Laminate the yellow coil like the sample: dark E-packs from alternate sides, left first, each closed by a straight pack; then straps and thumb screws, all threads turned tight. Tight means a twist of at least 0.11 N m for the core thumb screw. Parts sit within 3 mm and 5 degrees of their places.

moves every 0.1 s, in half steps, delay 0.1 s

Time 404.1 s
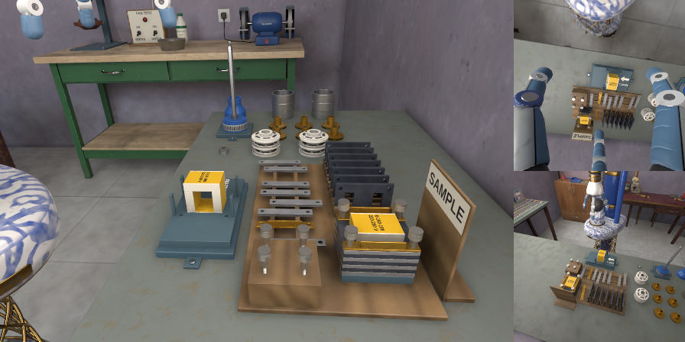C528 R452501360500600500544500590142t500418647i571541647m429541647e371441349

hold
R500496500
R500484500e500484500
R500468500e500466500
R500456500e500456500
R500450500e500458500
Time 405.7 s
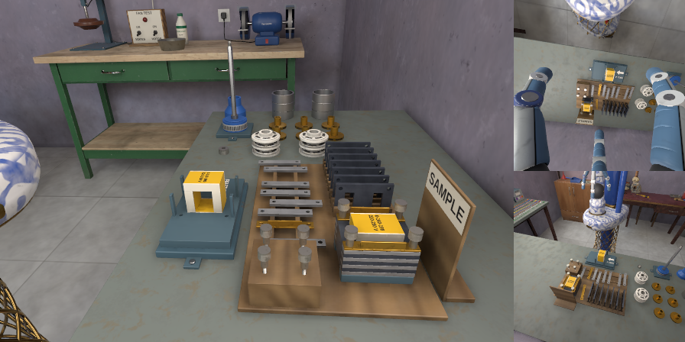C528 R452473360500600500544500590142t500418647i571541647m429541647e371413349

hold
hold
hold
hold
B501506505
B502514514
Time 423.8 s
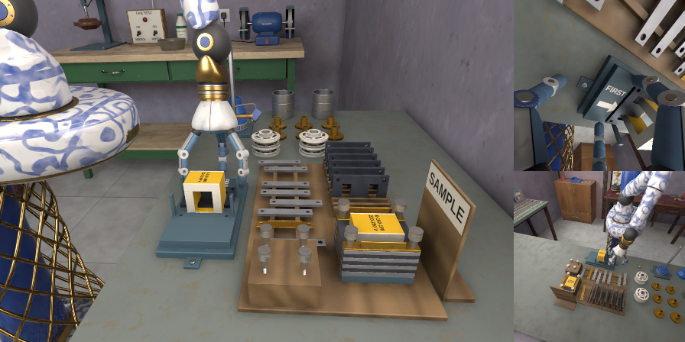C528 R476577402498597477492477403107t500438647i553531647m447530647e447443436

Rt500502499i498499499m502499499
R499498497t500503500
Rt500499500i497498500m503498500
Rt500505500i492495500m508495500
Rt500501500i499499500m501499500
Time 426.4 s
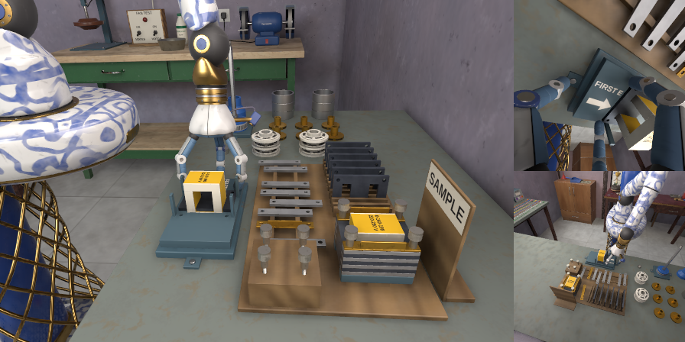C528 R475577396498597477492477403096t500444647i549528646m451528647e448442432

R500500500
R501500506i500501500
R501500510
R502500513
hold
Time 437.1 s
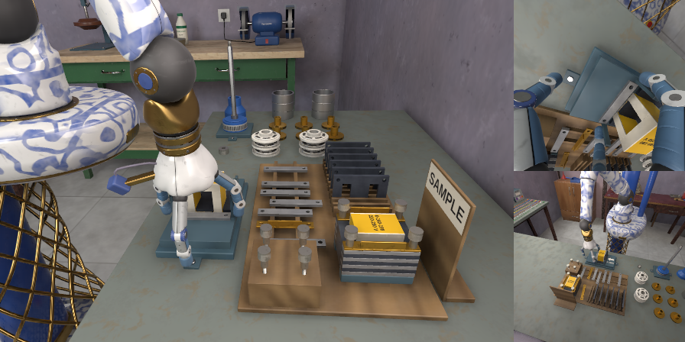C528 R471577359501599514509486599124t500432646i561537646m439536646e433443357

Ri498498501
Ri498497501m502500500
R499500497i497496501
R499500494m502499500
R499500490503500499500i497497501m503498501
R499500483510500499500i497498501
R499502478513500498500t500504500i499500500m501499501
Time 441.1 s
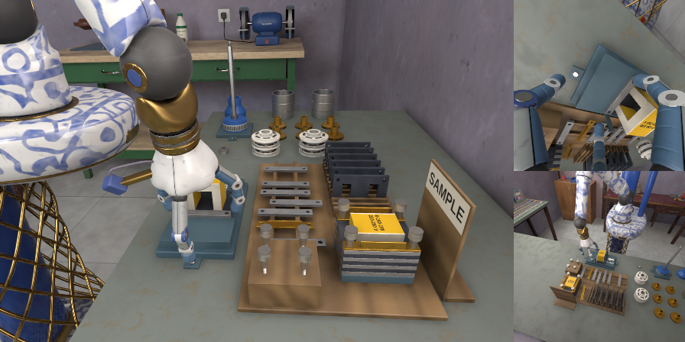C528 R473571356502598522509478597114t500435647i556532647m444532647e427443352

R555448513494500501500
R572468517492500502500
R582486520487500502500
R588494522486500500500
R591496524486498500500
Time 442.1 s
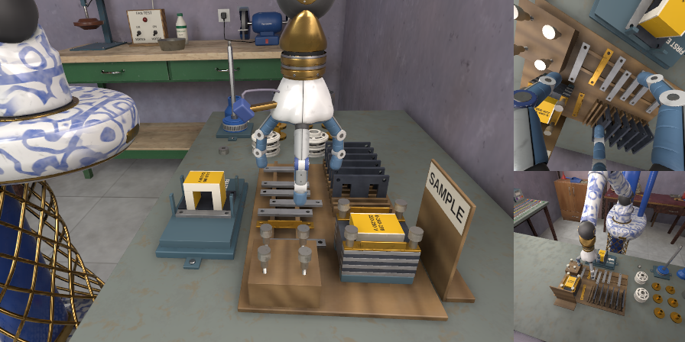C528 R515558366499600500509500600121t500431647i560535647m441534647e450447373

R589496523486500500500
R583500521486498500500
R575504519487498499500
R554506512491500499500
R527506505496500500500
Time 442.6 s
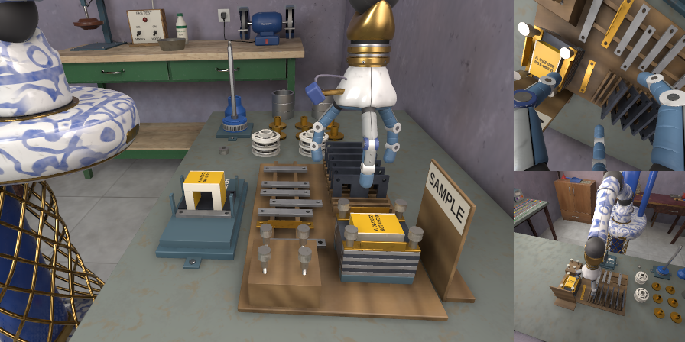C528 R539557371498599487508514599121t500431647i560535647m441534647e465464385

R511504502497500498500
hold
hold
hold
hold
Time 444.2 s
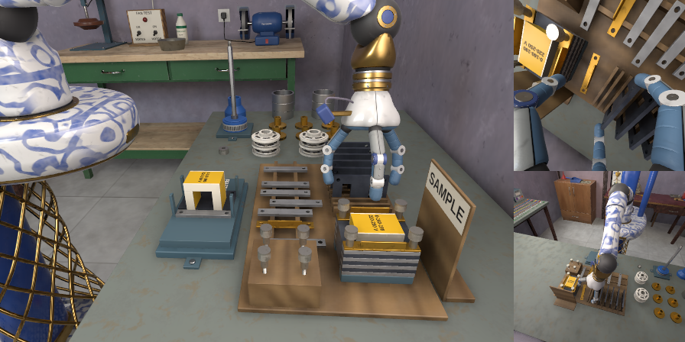C528 R542567373498596471507529595109t500438647i555532647m446531647e470472393

R501500503t500500501i495498501m506498501
R501500503t500503501i490496501m511495501
Rt500506501i487494501m513493501
R499500502
Rt500503500m512496500
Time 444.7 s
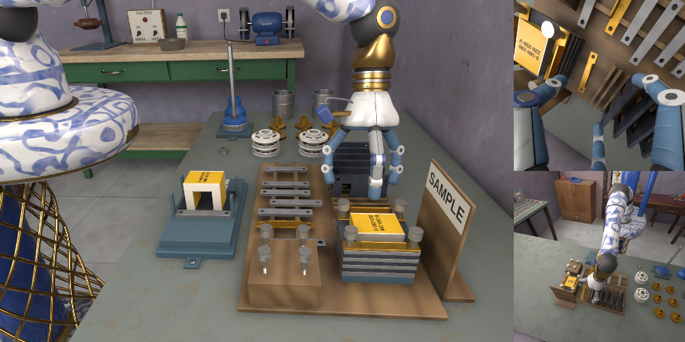C528 R542568374498596472507528596103t500442648i554528647m447527647e470472393

R500500500
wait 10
R500498500
R500494500
R499488502
R497472501
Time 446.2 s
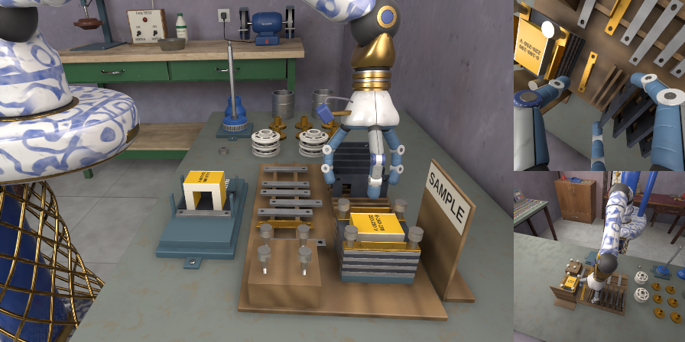C528 R542567374498596472507528596101t500444648i554527647m447526647e470472393

R493456500
R488438497502500501500
R480424495
R468424492504500500500
R452430487507500500500
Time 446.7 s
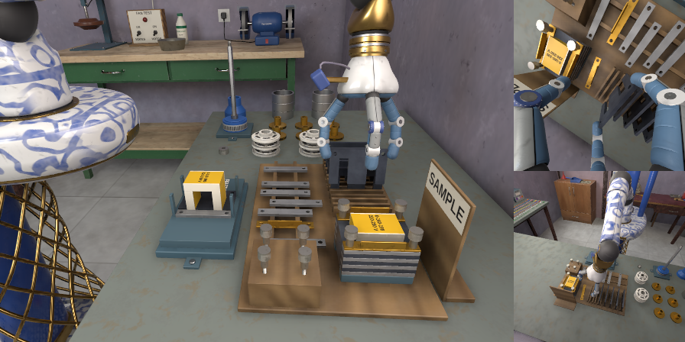C528 R539552373498596473507527596101t500444648i554527647m447526647e466462392

R434450480512498500500
R422470477516496501500
R409486472519496500500
R400498471522496499500
R399502470523496500500
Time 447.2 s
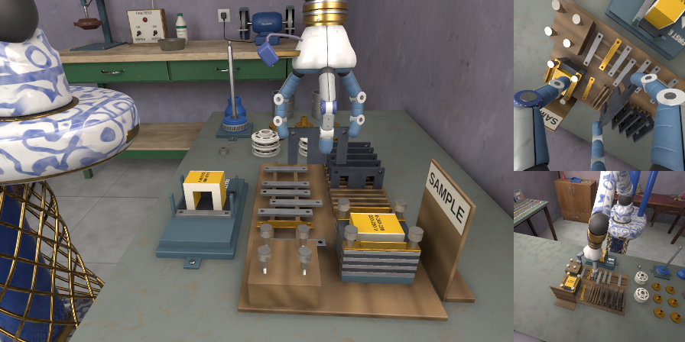C528 R518543367500599486505514599101t500444648i554527647m447526647e450442384

R400502471521496501500
R400504471521496501500
R400504471522496502500
R401508469522498502500
R409516472521498501500
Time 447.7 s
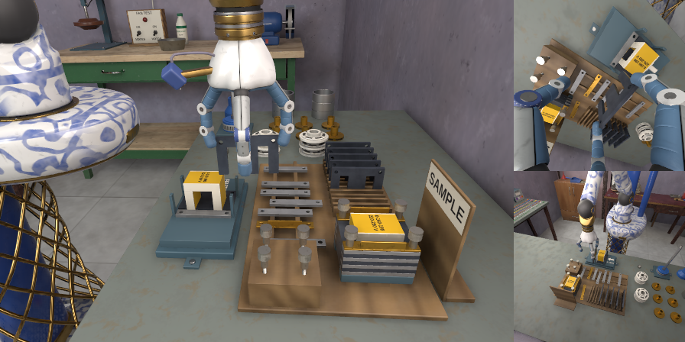C528 R490545360501600505501495600101t500444648i554527647m447526647e431431374

R420532476516496501500
R438548482512498500500
R457558490509500501500
R474558493
R486546496
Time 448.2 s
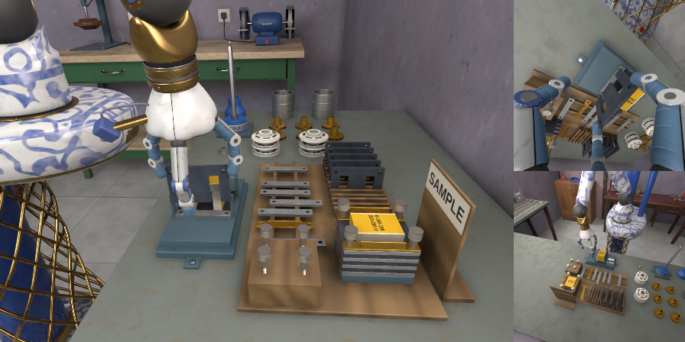C528 R473557356501598517499483598101t500444648i554527647m447526647e423432363

R492528497
R497510501
R500502500
hold
hold
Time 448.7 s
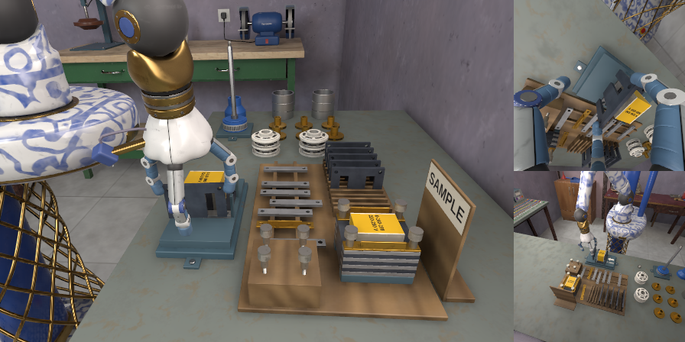C528 R471563355500598517499483598101t500444648i554527647m447526647e425435360

hold
hold
hold
hold
hold
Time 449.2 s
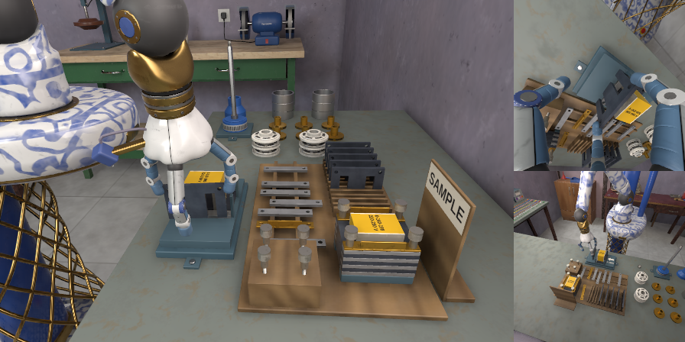C528 R471563355500599517499483599101t500444648i554527647m447526647e425435360

hold
hold
hold
hold
hold
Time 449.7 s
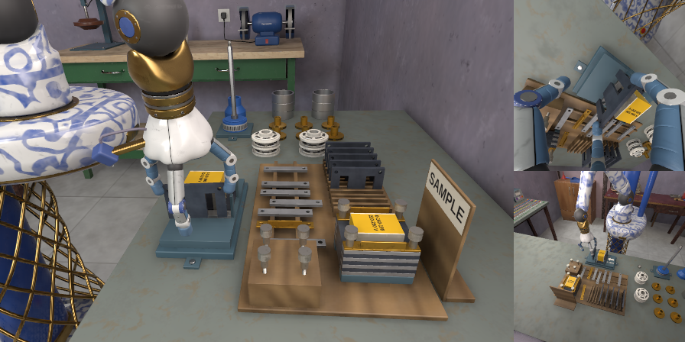C528 R471563355500599517499483599101t500444648i554527647m447526647e425435360

hold
hold
hold
hold
hold
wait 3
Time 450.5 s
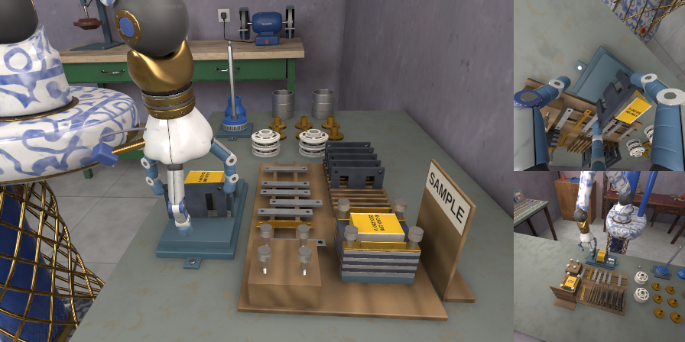C528 R471563355500599517499483599101t500444648i554527647m447526647e425435360

hold
hold
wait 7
R500500507502498501500
R500500514
R501502517500498500500
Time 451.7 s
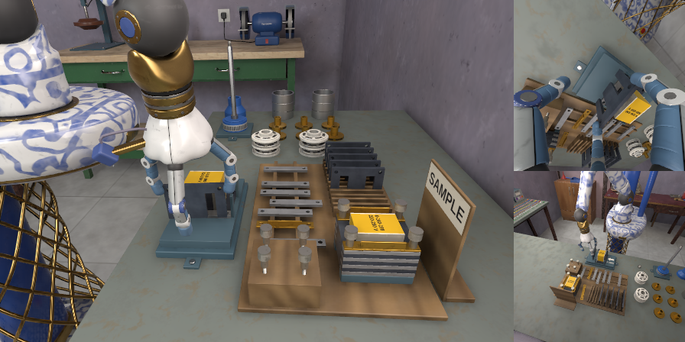C528 R471563356500598518499482598101t500444648i554527647m447526647e426435360

R502502515
R505500510
R506498506
R502498508500504500500
R497500512500510500500
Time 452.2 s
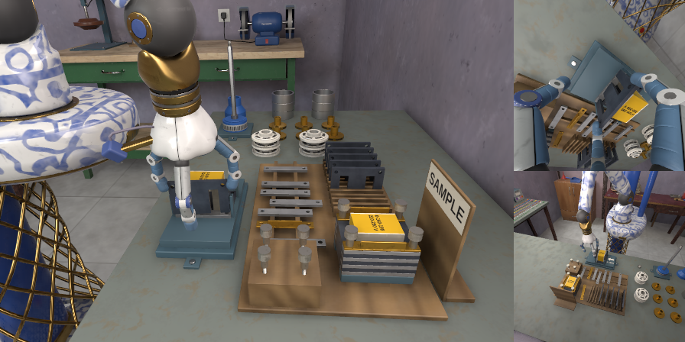C528 R473563359500598517499483598101t500444648i554527647m447526647e427435362

R496500514502512501500
R497502512502510501500
R499504506500506500500
R499506502
R498504492
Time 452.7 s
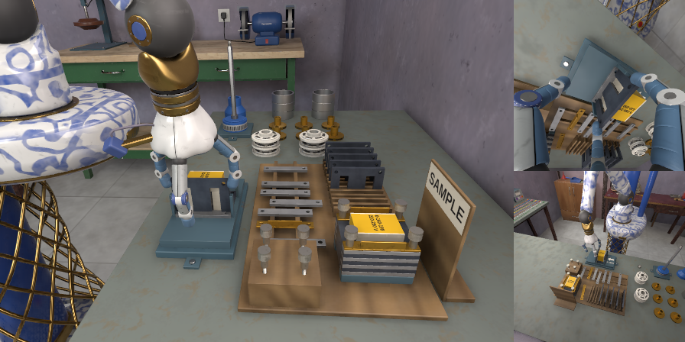C528 R472564362501598517507483598101t500444648i554527647m447526647e427435363

R498502485
R498504477
R498504477
R500502486
hold
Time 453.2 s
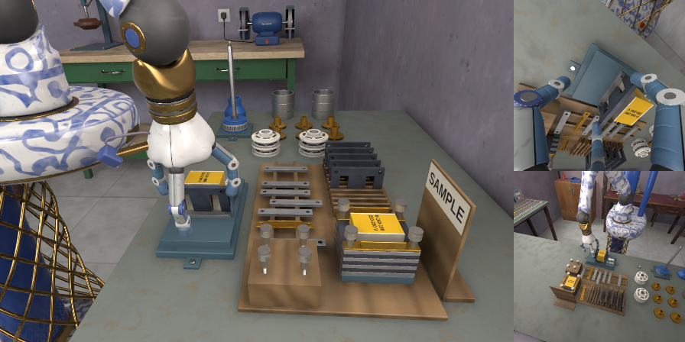C528 R471566358501598518507482598101t500444648i554527647m447526647e427436360

R500500500
hold
hold
hold
hold
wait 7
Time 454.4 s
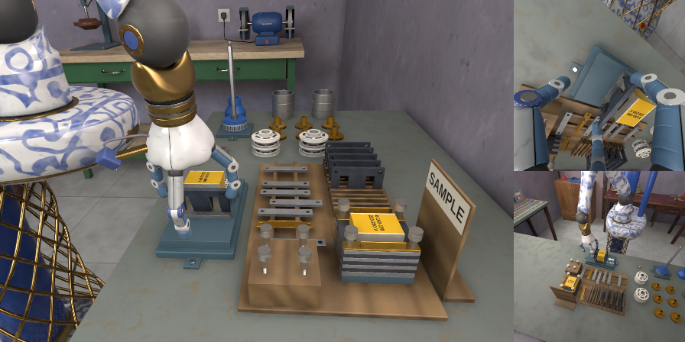C528 R472566357501598517507483598101t500444648i554527647m447526647e427437360

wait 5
R499506490
R498514480
R497528470
R498542466
R499544476
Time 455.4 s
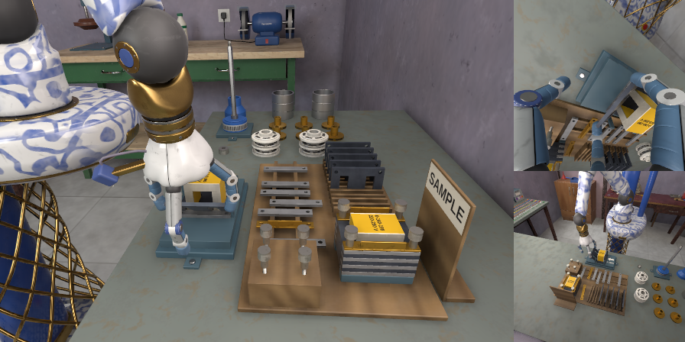C528 R471571352501598518507482598101t500444648i554527647m447526647e428440357

R500536488
R501520503
R501508510
R500502512
R501498510
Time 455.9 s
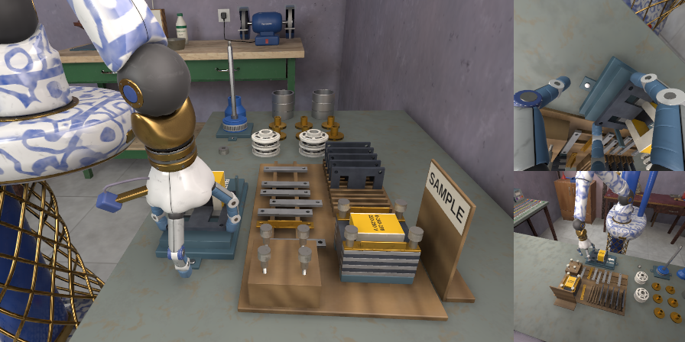C528 R471578351501598518506482598101t500444648i554527647m447526647e431445353

R500498507
hold
hold
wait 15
R500498504
R501498510503500499500
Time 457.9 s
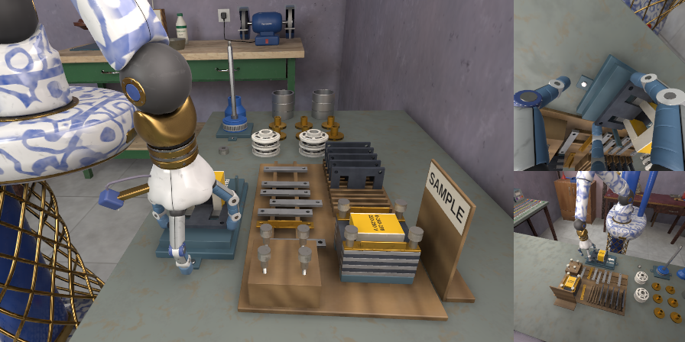C528 R471577352501598517507483598101t500444648i554527647m447526647e432445353

R501500517506500499500
R501500522510500499500
R502500520
R502500513
hold
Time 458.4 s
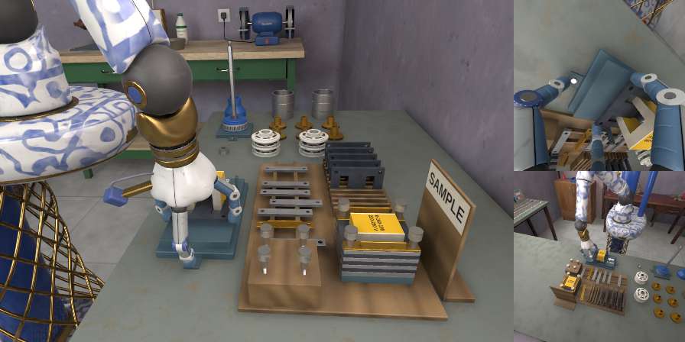C528 R472578357501597522506478597101t500444648i554527647m447526647e431446352

hold
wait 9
Ri489497500m511497500
Rt500496500i494500501m506500501
Rt500491499i501504500m498505500
Rt500489499i505507500m494507500
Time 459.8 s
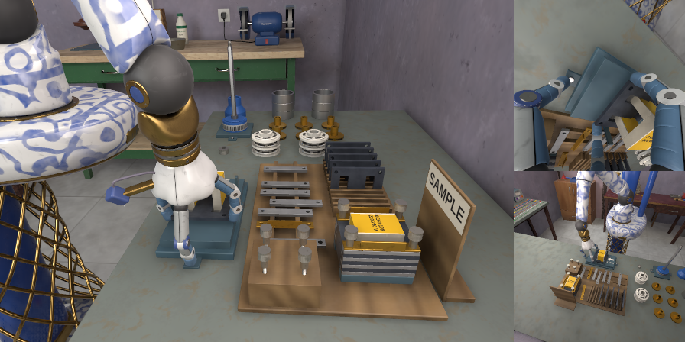C528 R472578358501597522506478597103t500442648i555527647m446526647e431446352

Ri505507499m494508499
Ri504506499m495506499
Ri501502500m498503500
Rt500499500m500501500
hold
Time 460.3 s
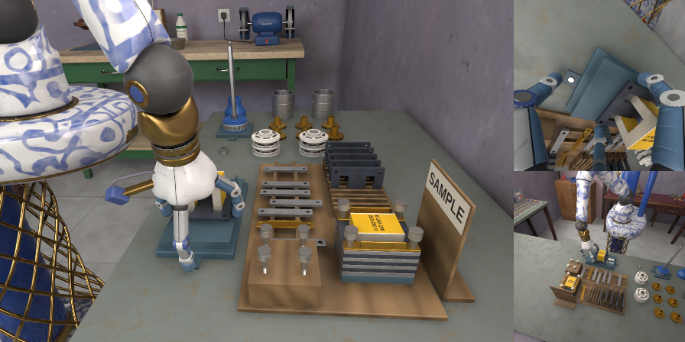C528 R472578358501597522506478597121t500432647i559534647m440534647e431446352

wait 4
R499500497
R499500494
R500500493
R499498490
R497498482
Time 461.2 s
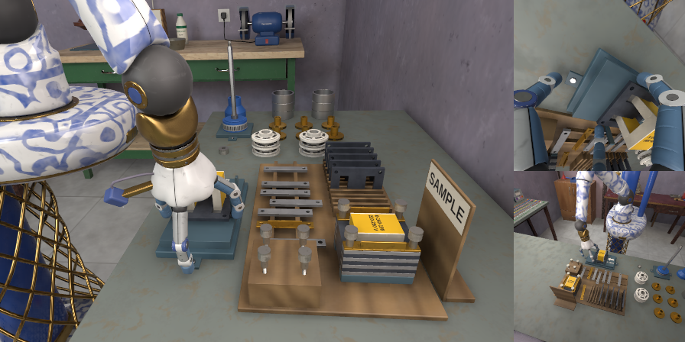C528 R472578356501597522506478597120t500432647i559534647m441534647e430446351

R496500476t500504500i498499500m503498500
R498500480t500510500i493496500m508495500e499504494
R500500488t500511500i491495500m510494500e501502498
R500500500t500508500i492495500m504498500e502500501
R500500504i497498500m504498500e502498504
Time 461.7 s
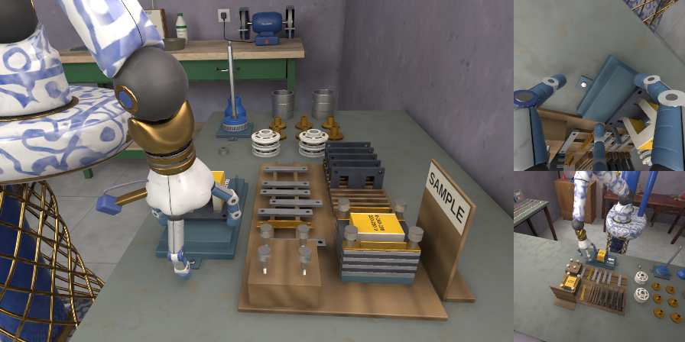C528 R471578352501597522506477597103t500441647i552530647m449530647e430447350

R500498504t500497500i497498500e502498504
R500498504t500498500e502500501
Rt500501500
R501500503i497498500m505497500
R501500503t500501500i500500499m501500500
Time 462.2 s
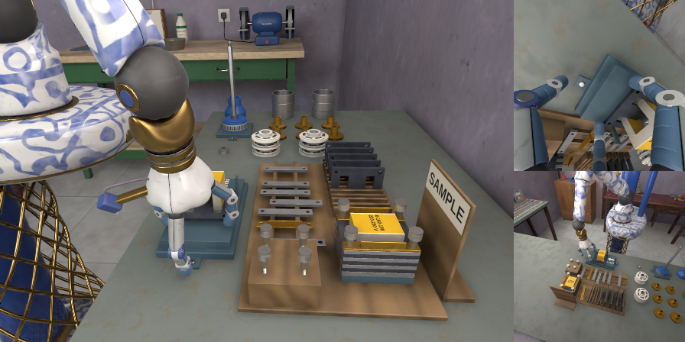C528 R471577353501597522506478597098t500442647i549528647m451528647e430446351

R501500506t500501500i498499500m502499500
R502500513i501501500m498501500
R502500520
R502500520
R499500516i501501500
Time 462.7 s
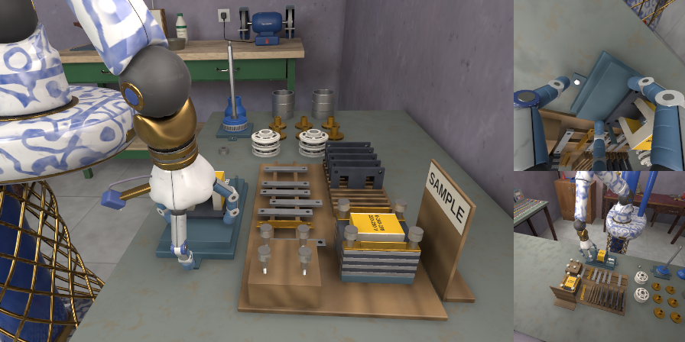C528 R471578356501597522506478597095t500444647i548527647m452527647e431446352

R499500509
R500500504
R501500498
R501500494
R499500490
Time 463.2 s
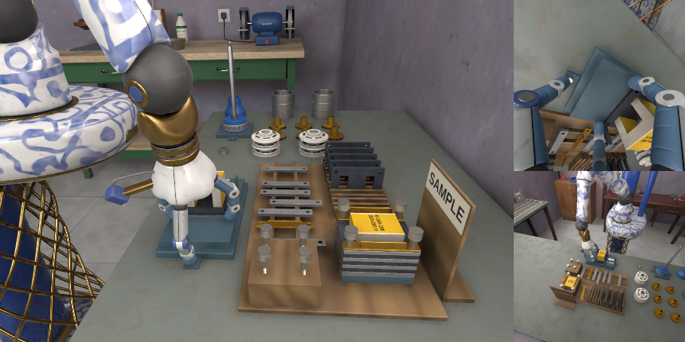C528 R471578358501597522506478597096t500444647i548528647m451528647e431446352

R498500487
hold
hold
hold
R498486499500504500500t500496500i504502500m496502500
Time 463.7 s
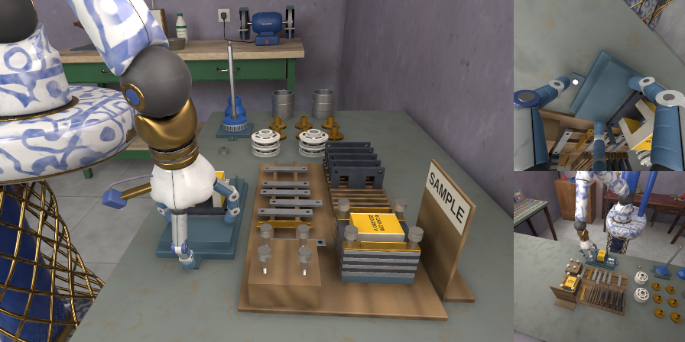C528 R471578356501597522506477597096t500444647i548528647m451528647e431446352

R496468500500508500500t500491500i509505500m492505500
R494442501499514502500t500488500i511506500m490506500
R496426502497520501500
R499432506494536501500
R504446509493552503500
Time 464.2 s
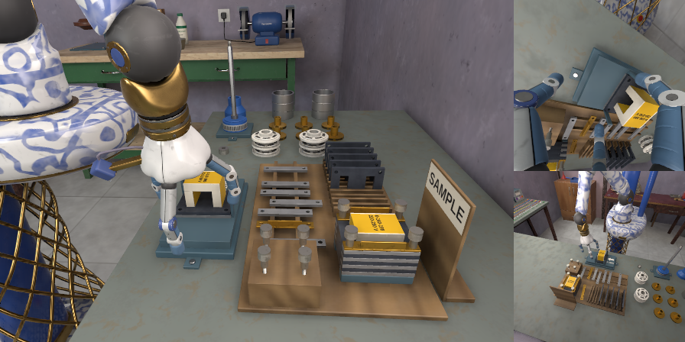C528 R471564356504598520520480596119t500432647i559534647m442534647e424434360

R508470517491568506500
R514488523490580508500
R521494527489586510500
R523496528490588513500
R526496530494588513500
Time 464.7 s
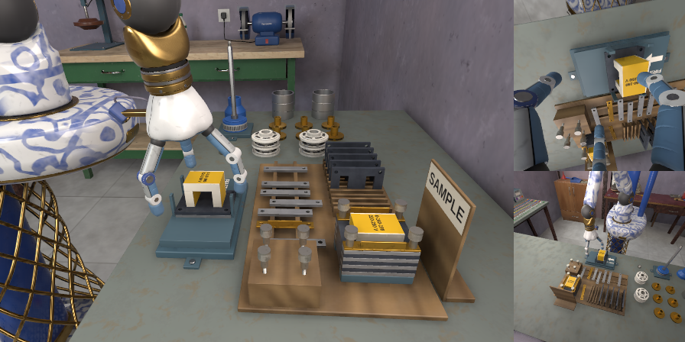C528 R474558360508599508575489566121t500431647i560534647m441534647e428428375

R531496533496590514500
R534496536498590515500
R540496534499588516500
R545496533502590515500
R548496532503590514500
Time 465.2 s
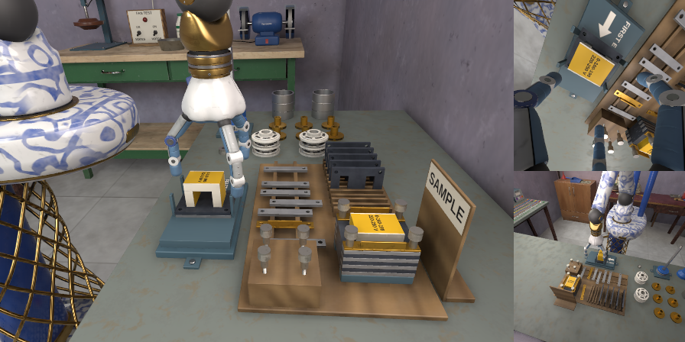C528 R482557369497600501599503487121t500431647i560534647m441534647e440430392

R552496530506590513500e542532531
R554496527509590512500
R557498522511588509500
R556498516512586507500
R554506512513582506500
